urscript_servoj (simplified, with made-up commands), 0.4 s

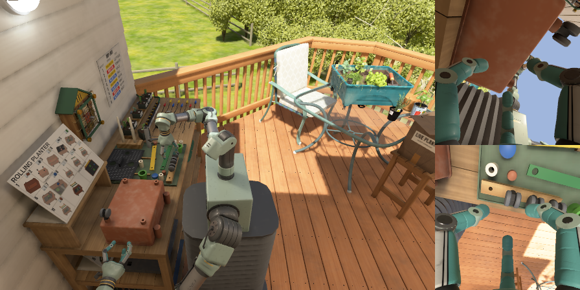R joints 117 89 -107 119 -127 122 -78, 329 -471 992, 1 0 -100, -40 -92 0, 58, tips 0 -37 147, 32 18 147, -32 18 147. L joints 35 28 -31 70 -82 97 -58, 498 79 902, -12 -99 -1, 86 -10 50, 62, tips 0 39 147, 34 -19 146, -34 -19 146. Torso joints 353. Base. Camera 110 756 1999, -5 -79 -61, -100 6 1
right: servoj([2.0456, 1.5607, -1.8646, 2.0851, -2.2231, 2.1340, -1.3628])
right: rq_move(151)
right: set_thumb([0.000, -0.037, 0.147])
right: set_index([0.032, 0.018, 0.147])
right: set_middle([-0.032, 0.018, 0.147])
left: servoj([0.6089, 0.4846, -0.5450, 1.2253, -1.4229, 1.6924, -1.0140])
left: rq_move(144)
left: set_thumb([0.000, 0.039, 0.147])
left: set_index([0.034, -0.019, 0.146])
left: set_middle([-0.034, -0.019, 0.146])
set_torso([0.353])
set_base([0.000, 0.000, 0.0000])

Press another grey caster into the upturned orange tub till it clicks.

right: servoj([1.9045, 1.6175, -1.9593, 2.0775, -2.2011, 1.8513, -1.0785])
right: set_thumb([0.000, -0.036, 0.147])
left: servoj([0.6094, 0.4843, -0.5453, 1.2233, -1.4226, 1.6936, -1.0157])
left: set_thumb([0.000, 0.039, 0.146])
left: set_index([0.034, -0.020, 0.146])
left: set_middle([-0.034, -0.020, 0.146])
